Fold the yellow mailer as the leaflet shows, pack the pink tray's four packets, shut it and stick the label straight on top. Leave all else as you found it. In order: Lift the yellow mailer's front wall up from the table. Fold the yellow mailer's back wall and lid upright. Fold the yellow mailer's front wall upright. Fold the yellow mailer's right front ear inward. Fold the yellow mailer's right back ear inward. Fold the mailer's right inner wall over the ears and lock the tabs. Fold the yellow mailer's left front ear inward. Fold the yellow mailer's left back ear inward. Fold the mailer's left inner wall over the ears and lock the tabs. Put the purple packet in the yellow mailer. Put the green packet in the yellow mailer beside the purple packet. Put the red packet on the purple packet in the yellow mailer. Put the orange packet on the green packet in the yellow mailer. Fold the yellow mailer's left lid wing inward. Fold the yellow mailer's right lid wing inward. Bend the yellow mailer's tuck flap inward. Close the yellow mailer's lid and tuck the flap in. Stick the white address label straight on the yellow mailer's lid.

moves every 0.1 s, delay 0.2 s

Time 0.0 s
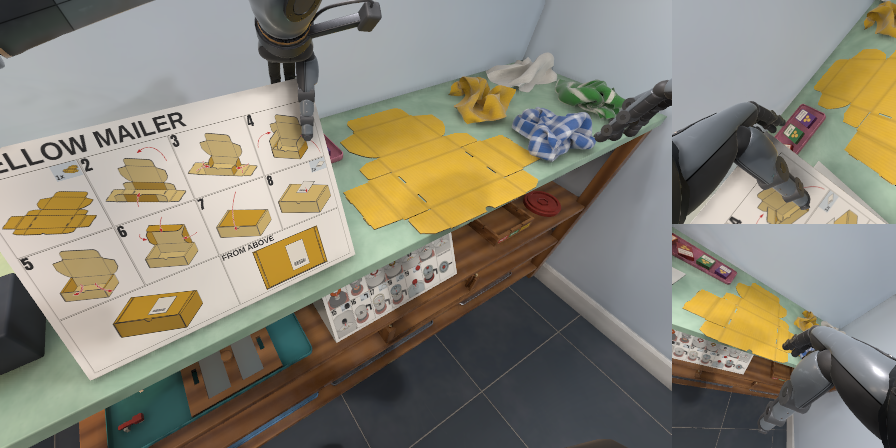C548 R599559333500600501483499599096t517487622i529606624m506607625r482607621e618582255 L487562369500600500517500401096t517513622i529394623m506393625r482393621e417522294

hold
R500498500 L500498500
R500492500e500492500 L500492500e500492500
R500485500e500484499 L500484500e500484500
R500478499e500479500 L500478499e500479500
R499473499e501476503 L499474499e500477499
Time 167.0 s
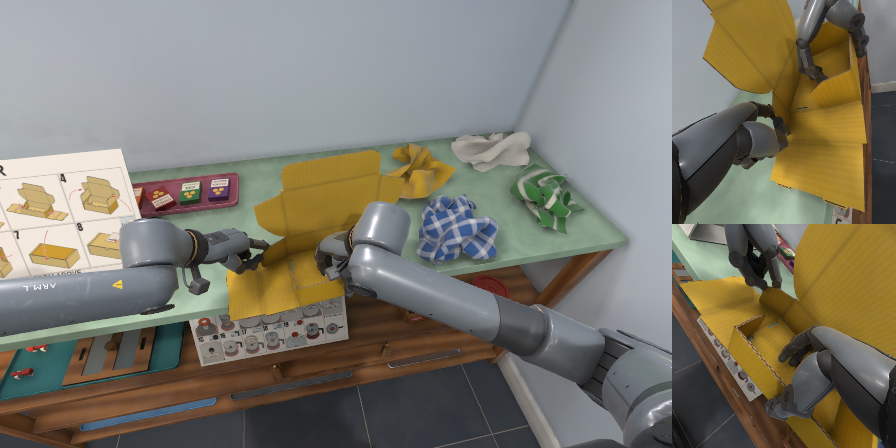C547 R501639342502599488446511583059t515505623i526579624m506583623r484581621e590605282 L451639345506600504438507422000t536420592i530387619m506460565r487462559e379551267

R501507501t502504501 L497501496502515502500t496503506i499505502
R502507501 L502503495501515501500t496503506i499505503
Rm500503501 L500503496501515501500t496503506i499505503e536451532
L491498501503513502500i499505502e535456526
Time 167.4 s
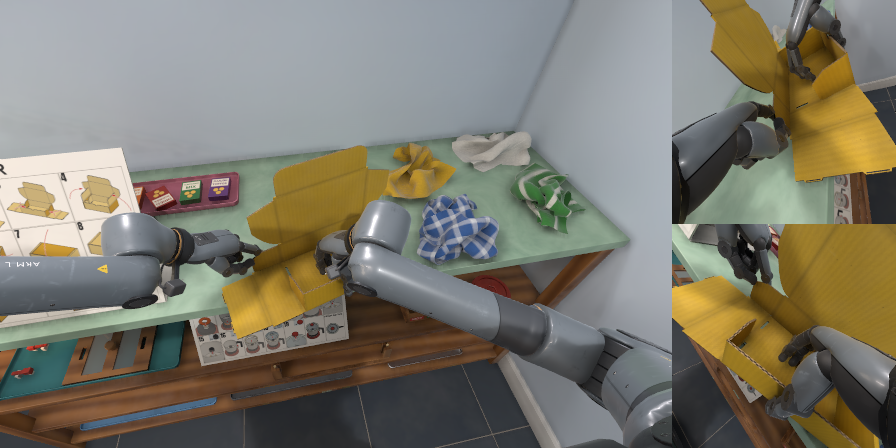C548 R500638342501599488446511583061t515505623i527580625m506584623r484581621e590605282 L447638344506600502427506431000t535422593i530389620m506460565r487462559e385535272

Rt502504500 L488495503504512502500i499505502e516480510
Rt502505500 L489498496503510501500i500505501e494502494
Rt501506500i500500499m500500501 L489503482504505498500t497501503i500503501e471519473
Rm500501501 L490505472506499494500i500502501
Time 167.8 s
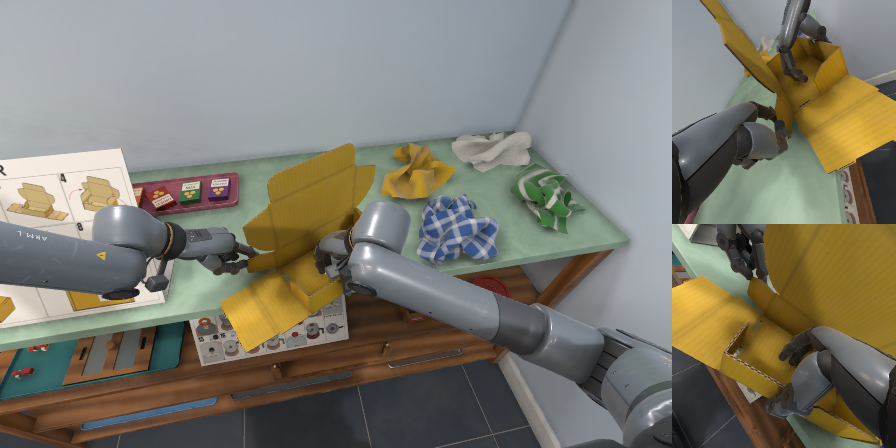C548 R500638342501599488445511583060t516507623i527582625m506585623r484581621e588605282 L444637345505600503419506441000t534424598i529392621m506460565r487462559e391526277

Rt501502500i500501500 L491505468508496492500t497501502
L493504471508496493500t498501502
Rt501500500 L494503477507496495500i500504501
R503507501i500501500 L495503482506497496500t498501501
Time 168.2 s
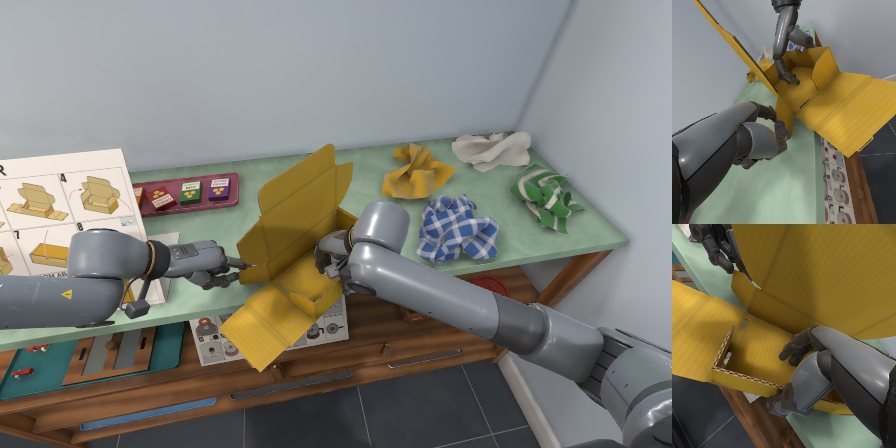C548 R500638343502599488446511583058t516509623i527583624m506585623r484581621e589605282 L442638336511599509422515439000t533424597i530389620m506460565r487462559e379536263

L494504483506497496500t499500501i500504501
Ri500502500 L493503482506496496500t499500500i500505502
Rt500502500i500499500m500500501r500498500 L493503481506496496500
Rt500501500i500501500r500505500 L493503481506497496500t499501500
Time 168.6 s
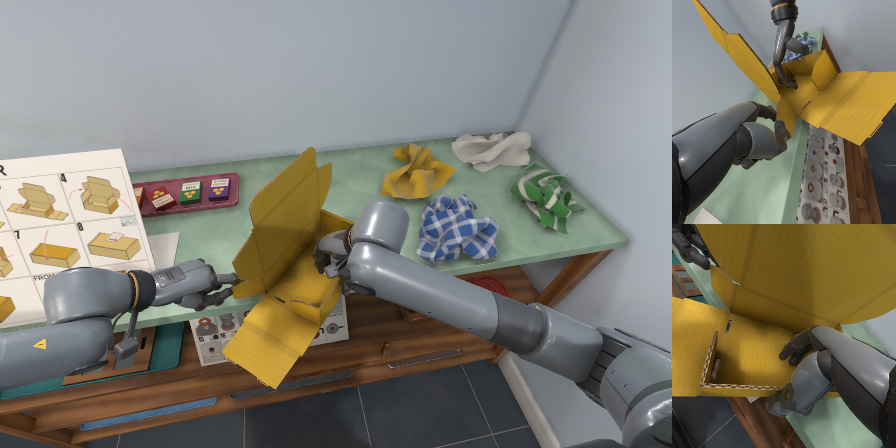C548 R500638342502599487446511583059t517509623i527583625m506584623r484581621e589605282 L441639328517597517427524436000t533423597i530389620m506460565r487462559e371550245

Rt500499500i500502500m500501502 L494504481506497495500t500500499
Rm500502502 L495504480505496495500t500500498
Rt500499500i500503500m500503502 L496503480505495495500t501499497i500501500
Ri500503500 L497503481505495495500i500497499
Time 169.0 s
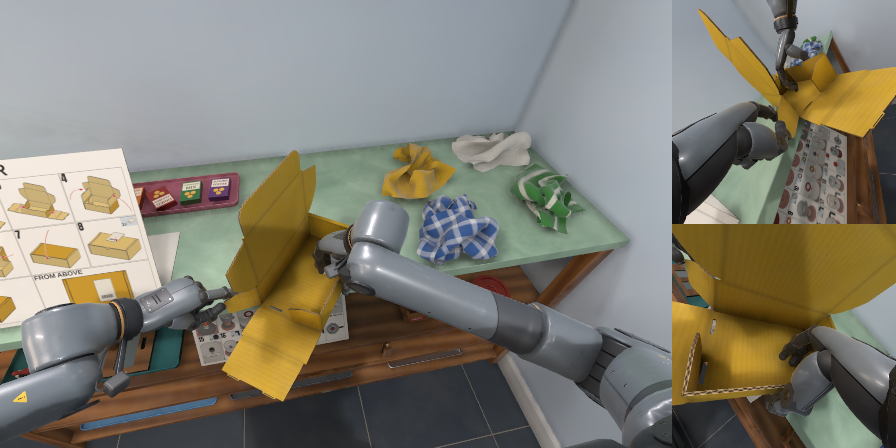C547 R500638343502599487446512583057t517509623i527583624m506583623r484585621e589605282 L439640319521594525434533433000t534424597i529393622m506460565r487462559e370563224

Ri500503500m500504502 L497504481505495495500t501499499
L498504481505495495500
R503507500i500503501m500505503 L498504478506494495500
L497505477506493495500
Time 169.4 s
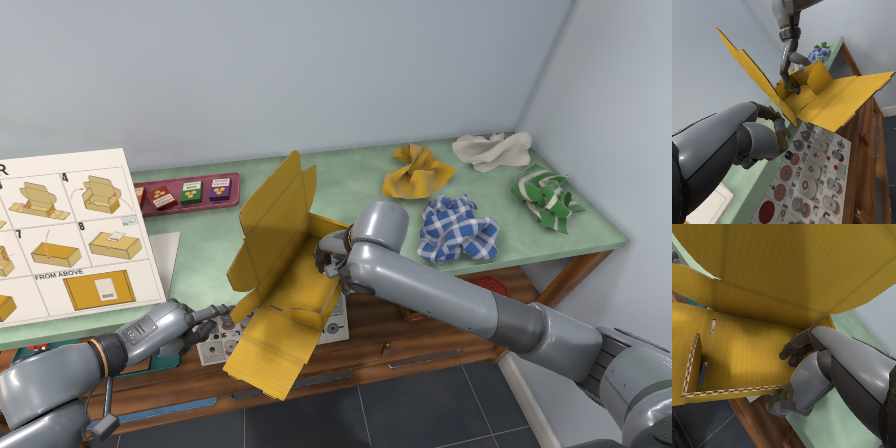C547 R500638343502599487446512583059t517509623i527584624m506583623r484585621e589605282 L438641312526591532441541431000t535423594i529391621m506460565r487462559e373570211

Rm500506503 L497504485504495497500
Ri500501500
Ri500499499m500506502
Ri500498499
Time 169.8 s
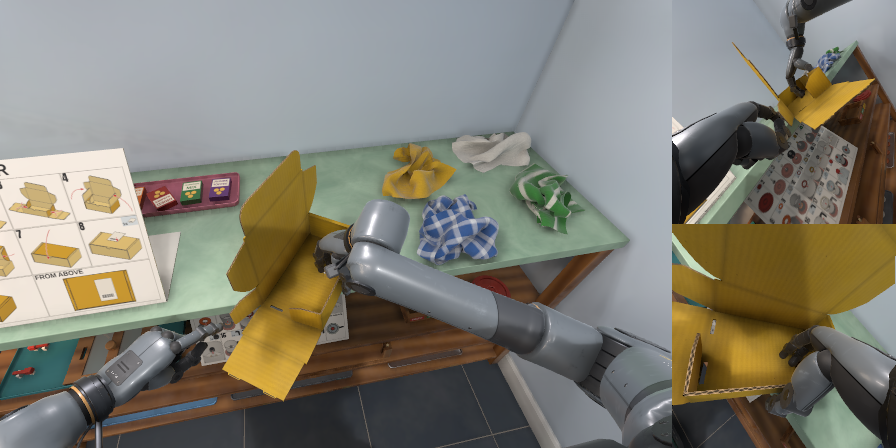C547 R500638343502599488446511583061t517508623i527587625m506584625r484585621e589605283 L437642304528586542450550430000t535423594i529391621m506460565r487462559e381576194

Rm500507502
Rm500508502
L501500501
L501500501
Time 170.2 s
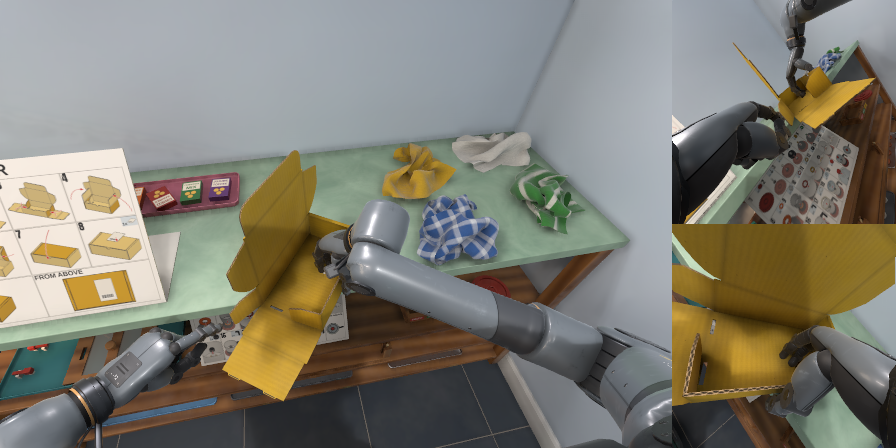C547 R500638343502599488446511583059t517508623i527585624m506583625r484585621e589605282 L437643304528586542450551430000t535423594i529391621m506460565r487462559e381576194

Rm500508501
hold
Rm500509501
Rt500501500i500499500m500506502r500499500
R503504501t500506500i499494500m500497501r500495500 L494496505497503502500
R504499502m500496501 L485488510493509506500
R505495503498499499500t500505500i499495500r500495500 L479483514491512508500
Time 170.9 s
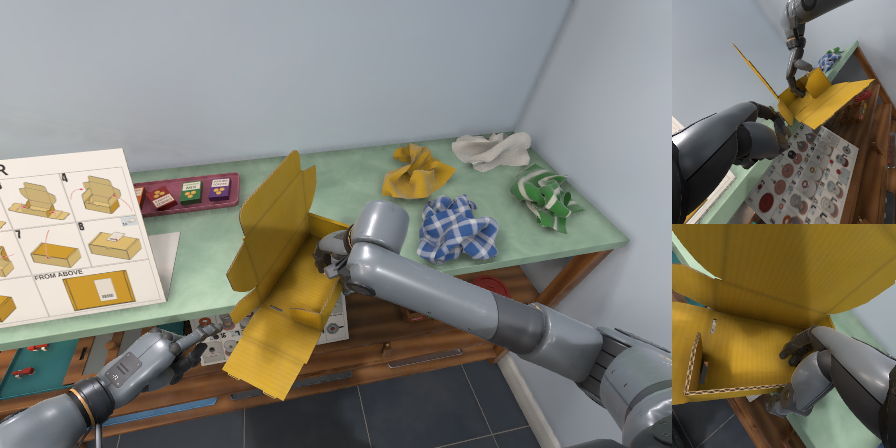C547 R500638343502599488446512583060t517508623i527585624m506584624r484585621e589605282 L437642304528586542450551430000t535423594i529391621m506460565r487462559e381576194

R505492503500495500500t500504500i500495500m500495500r500495500 L479483514492511507500e481438548
R505491502502492501500t500504500i500495500m500495500r500495500 L481484511493510507500e492451540
R505493502502489502500i500495500m500495500r500495500 L482485509493509507500e497464530
R506495503503487502500t500504500i500496500m500495500r500495500 L481485509493509506500e499477520
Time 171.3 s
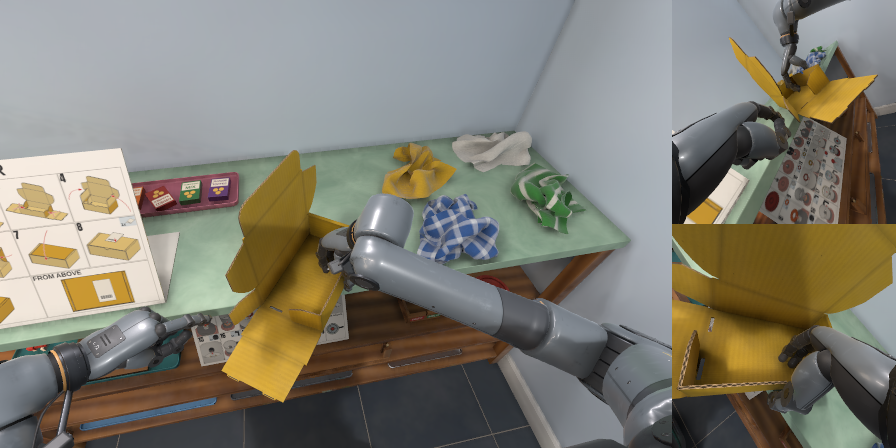C548 R502636342503599487444513582048t517515623i526578624m506580625r485579621e590603282 L429637307525593528436538433000t535423594i529391621m506460565r487462559e371553211

R506497504504485502500t500504500i500496500m500495500r500495500 L482487509493509506500
R507496505504483503500t500504500i500496500m500494500r500495500 L483488508493509506500
R508495505504480503500t500504500i500496500m500494500r500495500 L485489507494507505500
R509495506505479503500t500504500i500496500m500494500r500495500 L492494504496504503500
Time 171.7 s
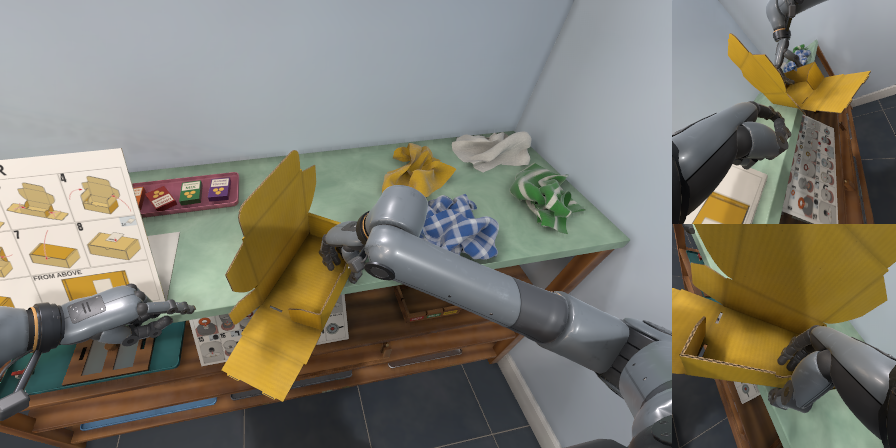C548 R504634344503600492429508570037t517519623i526572624m506574625r485573621e595600282 L421630312518597517424525440000t535423594i529391621m506460565r487462559e371542221

R508496505504482503500t500504500i500496500m500494500r500495500
R505497503503489502500t500504500i500496500m500494500r500495500
R502499501501495501500t500504500i500496500m500494500r500495500
Rt500504500i500496500m500494500r500495500
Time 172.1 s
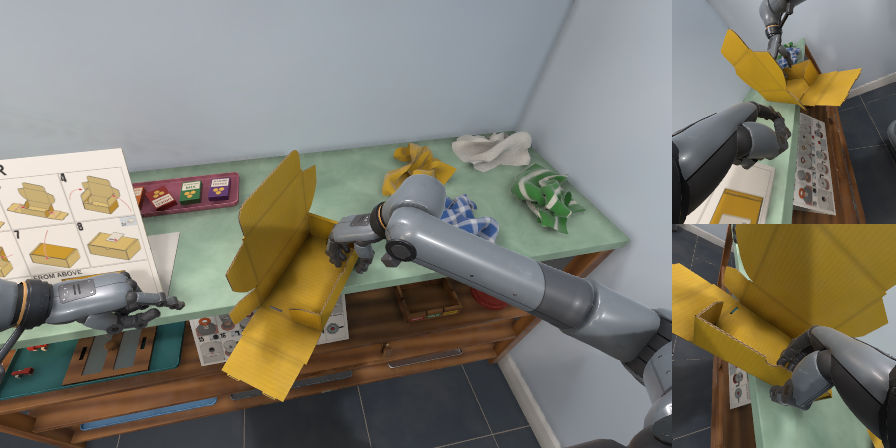C548 R507632347500600499412501547026t517524624i525567624m506566625r486567621e600594282 L417627313514599510419517444000t535423594i529391621m506460565r487462559e370542224

Rt500504500i500496500m500494500r500495500
Rt500505500i500496500m500494500r500495500
Rt500505500i500496500m500494499r500495500 L500500500
Rt500505500i500496500m500494499r500495500
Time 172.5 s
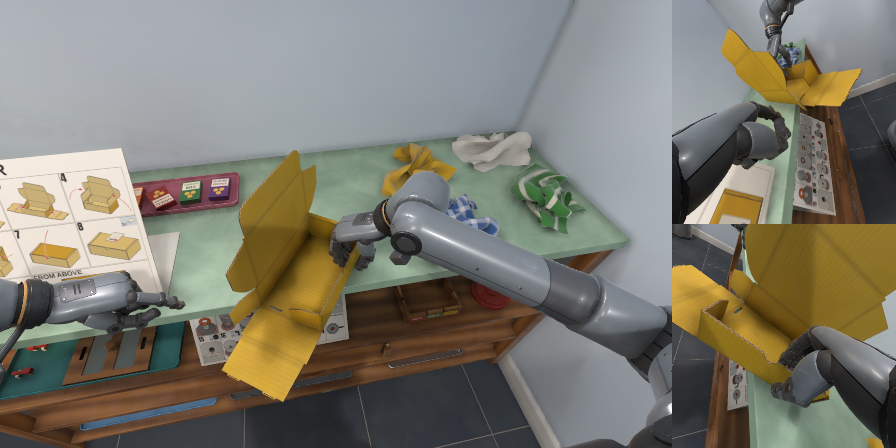C548 R508632347499600500410500543014t517529624i525562625m506558625r486560621e601593283 L417627313514599510419517444000t535423594i529391621m506460565r487462559e370542224

Rt500505500i500495500m500499500r500495500
Rt500505500i500495500m500501500r500496500
Rt500505500i500495500
Rt500502500i500497500m500499500r500497500
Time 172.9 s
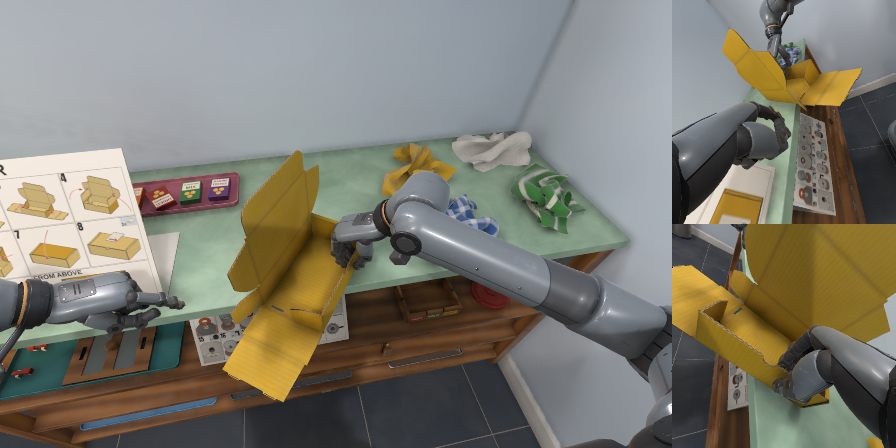C548 R508632347499600500410500543005t517534624i524558625m506553625r487554621e600593283 L417627313514599510419517444000t535423594i529391621m506460565r487462559e370542224

Rt501511496i500495497m500496498r500498499
Rt502520492i499491495m500493497r500496498
Rt503525489i499489494m500492496r500495498
Rr500496498
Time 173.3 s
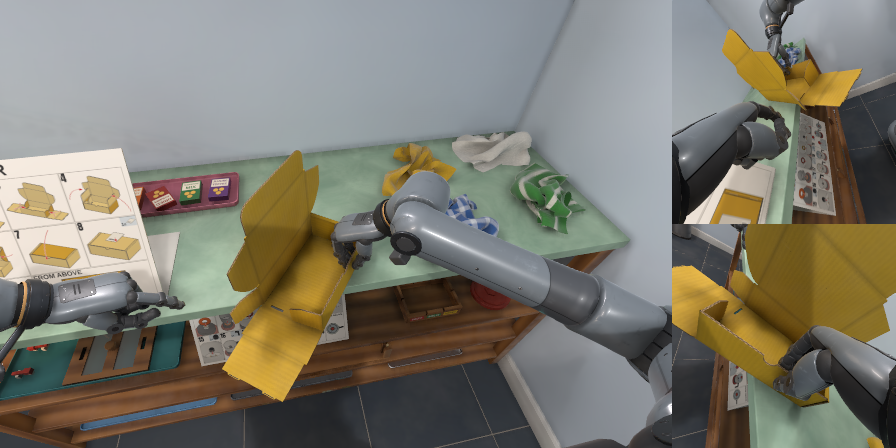C548 R508632347499600500410500543000t517537623i524553624m506553624r487552621e600593283 L417627313514599510419517444000t535423594i529391621m506460565r487462559e370542224

Ri499488495
Rr500497499
Ri499487495
hold
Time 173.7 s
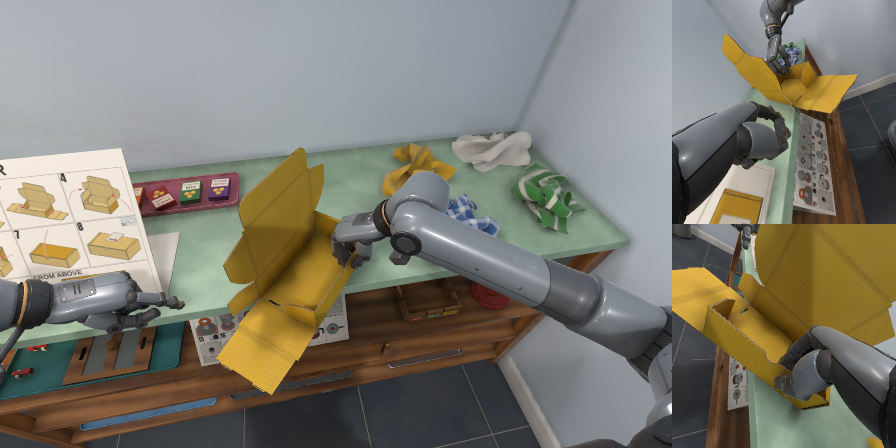C548 R508632347500600500410500543000t517539623i524553624m506552624r487551620e600593283 L417627313514599510419517444000t535423594i529391621m506460565r487462559e370542224

hold
hold
L499500499
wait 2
R499499499500505500500
R498499497500511500500
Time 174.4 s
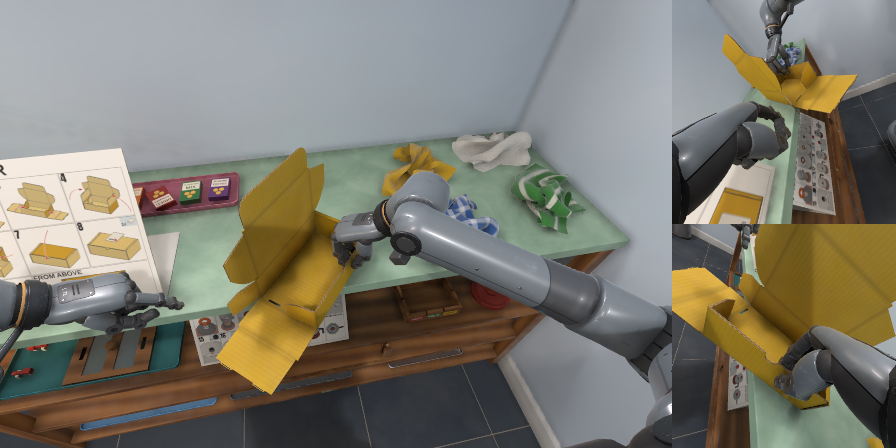C548 R508632347499600500410500543000t517539623i524553624m506552624r487551621e600593283 L417627313514599510419517444000t535423594i529391621m506460565r487462559e370542223

R498500495500513499500
R498500495500513499500
R498500495500514500500
R497500496500514500500
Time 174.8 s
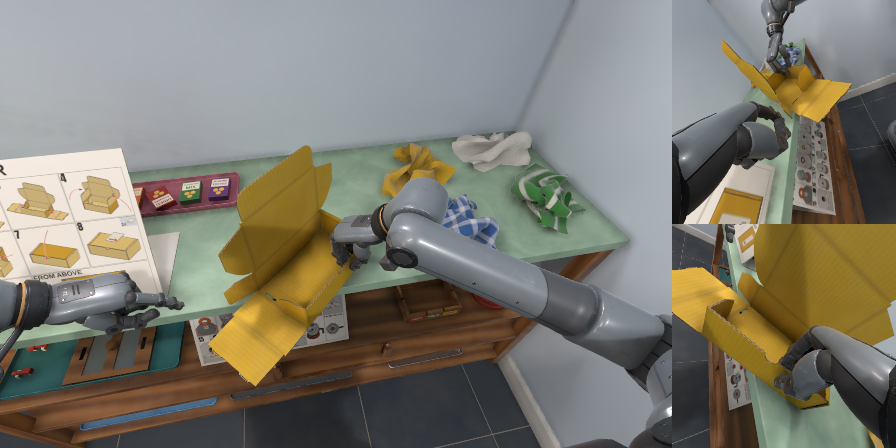C548 R507631346500600500417500556000t517539623i524553624m506552624r487551621e600595281 L417627313514599510419517444000t535423594i529391621m506460565r487462559e370542223

R497500496500513500500
R497499496500513500500
R497500495500513500500
R498501495500513499500
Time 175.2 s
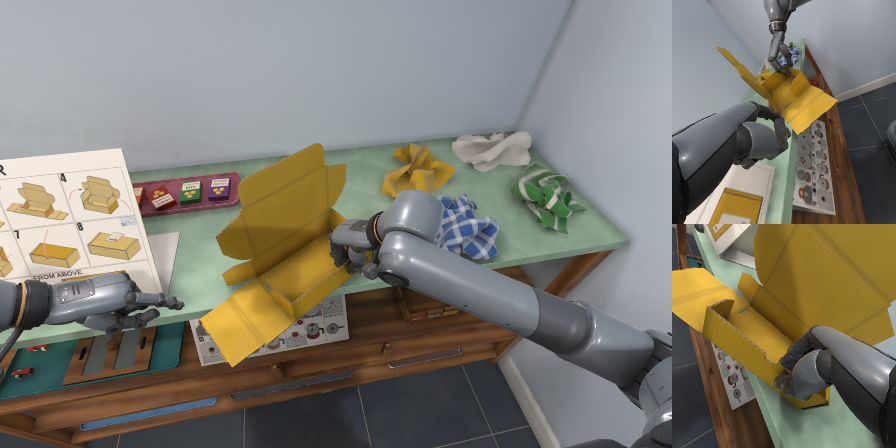C548 R506631344499600500430500571000t517539623i524553624m506552624r487551621e598600278 L417627313514599510419517444000t535423594i529391621m506460565r487462559e370542223

R498500495500513499500
R497499496500513500500
R497500496500513500500
R497500496500513500500
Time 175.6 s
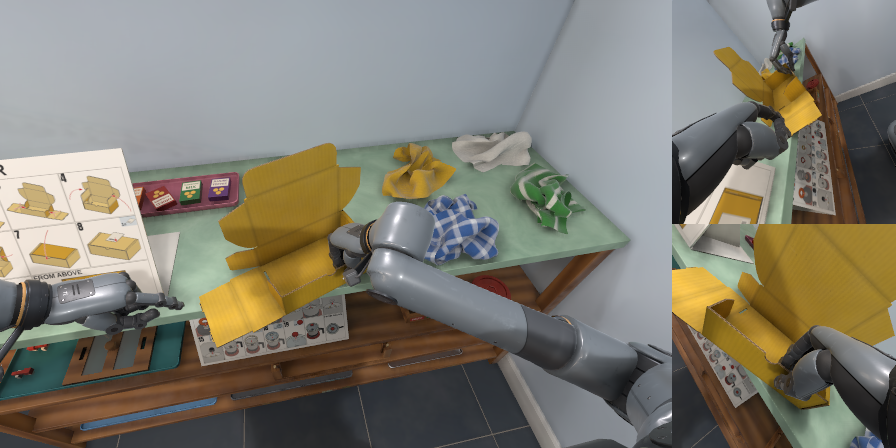C548 R505631342500600500445500584000t517539623i524553624m506552624r487551621e595604276 L417627313514599510419517444000t535423594i529391621m506460565r487462559e370542223

R498500495500513499500
R498500495500512499500
R499500498500508500500
hold
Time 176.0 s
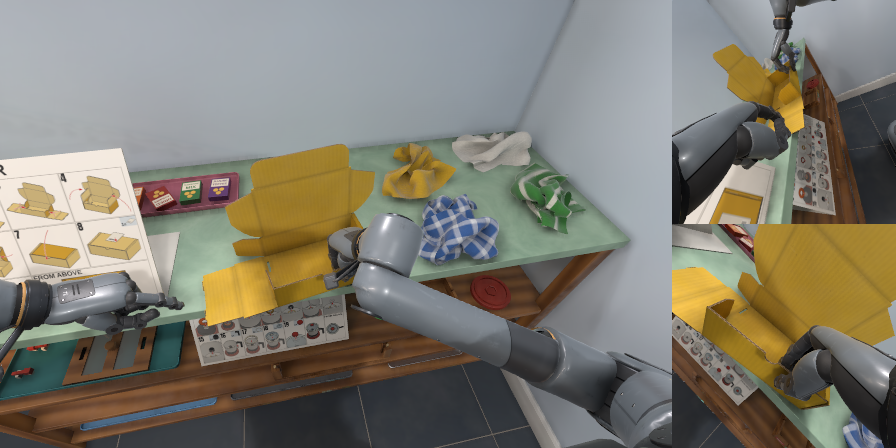C548 R504631340500600500464500593000t517539623i524553624m506552624r487551621e589609275 L417627313514599510419517444000t535423594i529391621m506460565r487462559e370542223

R500500500 L501499500
Rt503522490r500496498
L501500497
R500500499 L506500482
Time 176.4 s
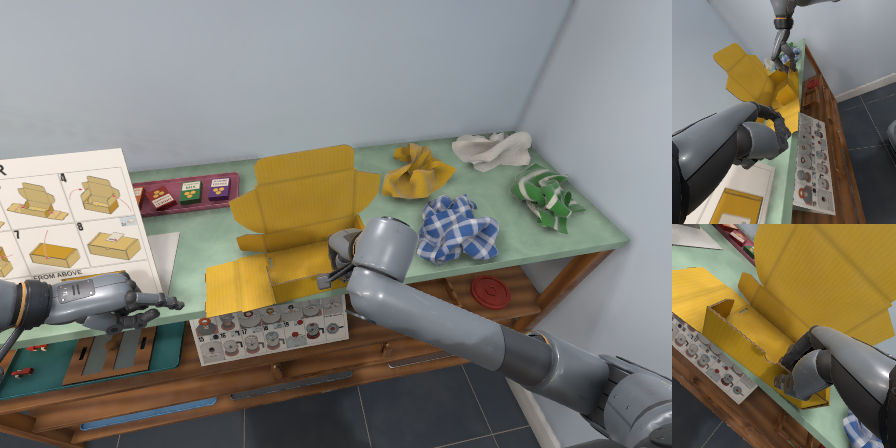C548 R504631340500600500467500594000t517539623i524553624m506552624r487551621e589609274 L417627313514599510419517444000t535423594i529391621m506460565r487462559e370542223

R501500498500499500500 L511500465
L514499455
R502499498500499500500 L514499458501500500500
L509500474
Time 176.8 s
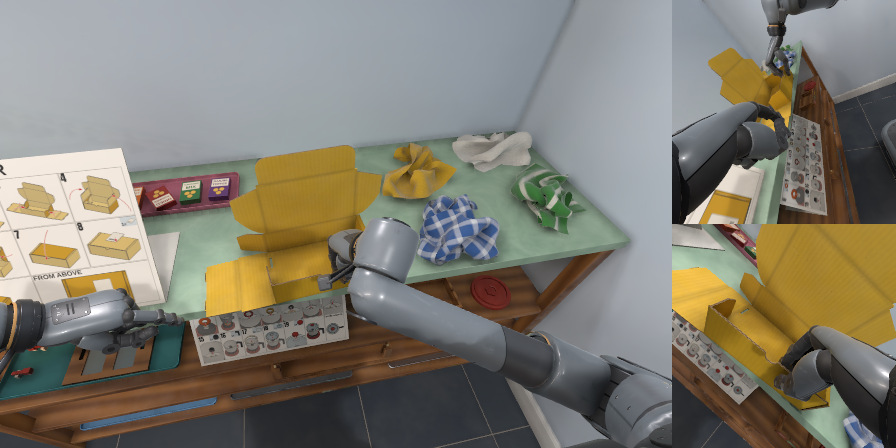C548 R504632339500600500466500594000t517539623i524553624m506552624r487550620e589609274 L420627303514599510419517444000t535423594i529391621m506460565r487462559e372535220

hold
hold
hold
hold
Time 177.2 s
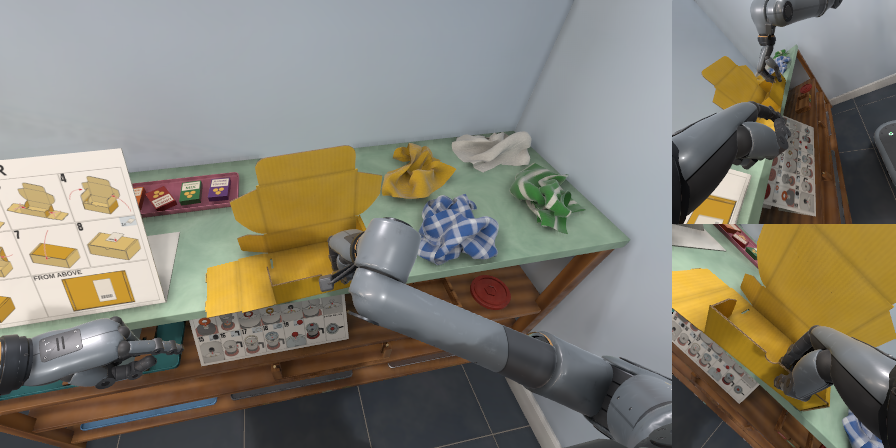C548 R504631339499600500466500594000t517539623i524553624m506552624r487550620e589609274 L422627294514598511419518444000t535423594i529391621m506460565r487462559e376524217

L501500502
L502500509502499501500
L504501518505498501500
L506500526508497502500
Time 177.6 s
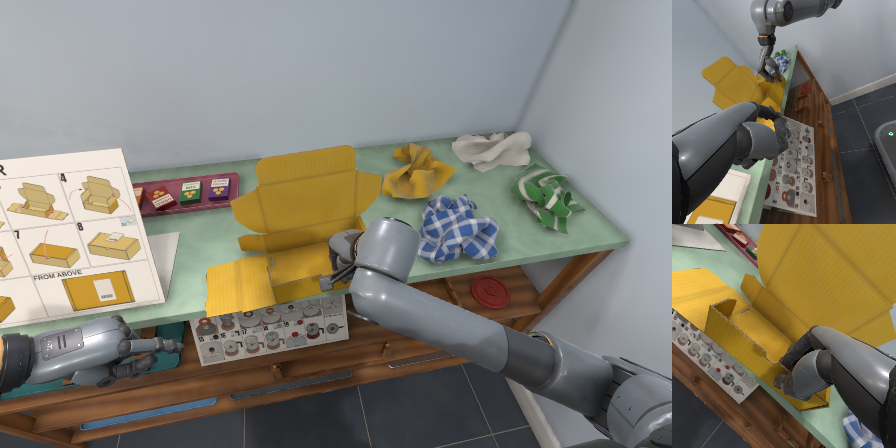C548 R504631339499600500466500594000t517539623i524553624m506552624r487550620e589609274 L422627295514598511419518444000t535423594i529391621m506460565r487462559e376525217

L508500534510495504500
L510498539511494505500
L510496543511493505500
L509495544510491506500
